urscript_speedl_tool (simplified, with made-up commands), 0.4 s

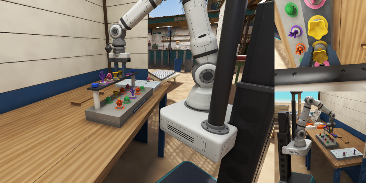R -97 148 765, 0 100 0, -92 0 40, 31. Base. Camera 314, -1 31 95, 100 2 0

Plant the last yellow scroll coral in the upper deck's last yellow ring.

speedl(in_tool([-0.001, 0.000, -0.001, 0.00, 0.00, 0.00]), a=5)
rq_move(156)
set_base([0.000, 0.000, 0.000])
